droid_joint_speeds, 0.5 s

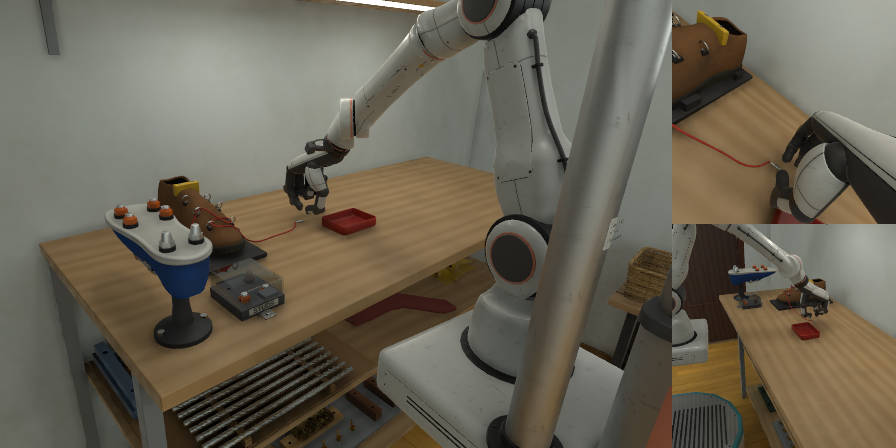R joints 3 16 111 19 20 -37, 678 12 32, 1 0 -100, 99 15 1, 5, tips 24 48 154, 25 86 156, 9 62 105, -14 57 94, -30 56 85. Torso joints 390. Base. Camera -253 597 445, 75 -55 -37, -58 -82 4

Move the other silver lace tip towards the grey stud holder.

[-0.02, 0.12, -0.05, 0.01, -0.08, 0.08, 0.96, 0.000, 0.000, 0.000, 0.000, 0.000, 0.000, 0.000, 0.000, 0.000, 0.000, 0.000, 0.000, 0.000, 0.000, 0.000, 0.000, 0.000, 0.000, 0.000]
